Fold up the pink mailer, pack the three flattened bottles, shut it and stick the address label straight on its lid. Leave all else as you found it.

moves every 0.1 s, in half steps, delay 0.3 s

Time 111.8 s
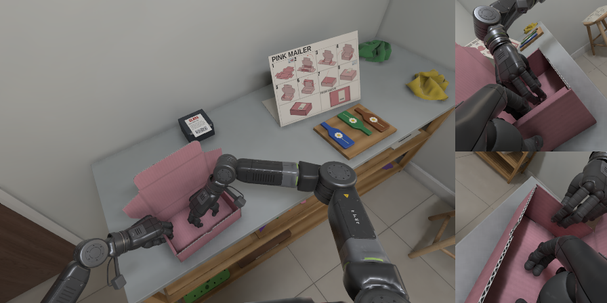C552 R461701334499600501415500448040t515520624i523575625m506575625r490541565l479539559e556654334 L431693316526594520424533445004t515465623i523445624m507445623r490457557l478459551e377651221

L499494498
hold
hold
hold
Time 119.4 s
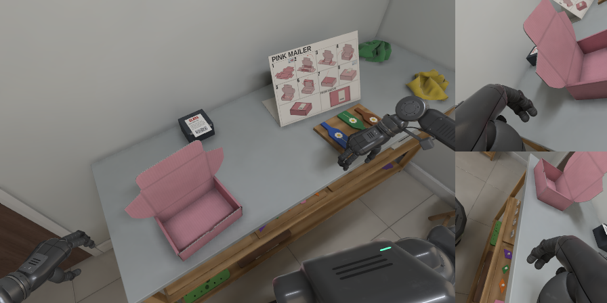C552 R589675370500600500403500476066t515506624i523588625m506587625r490540566l479539560e653632316 L395657290506597525476526406049t515485624i523421625m507421625r490460566l479461559e415633189

B494433545
B494436543
B494441540
L499500498 B495448535
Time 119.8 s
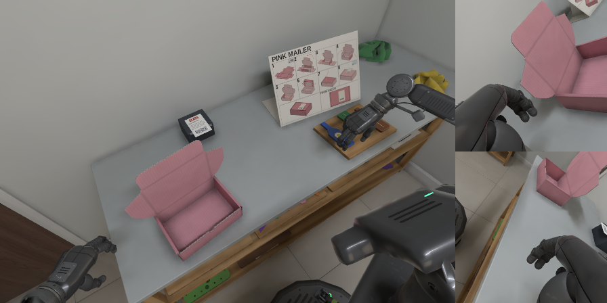C552 R593675390500600500407500464066t515506624i523588625m506587625r490540566l479539560e661632339 L409656288503597526487526404049t515485624i523421625m507421625r490460566l479461559e437633188

B495456530
B496464524
B497473518
B498484511
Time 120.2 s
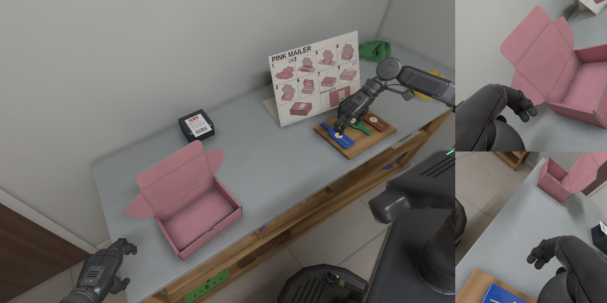C552 R594676408500600500411500454066t515506624i523588625m506587625r490540566l479539560e668632366 L423656286500597526498526403049t515485624i523421625m507421625r490460566l479461559e463634191

B499493505
hold
hold
hold
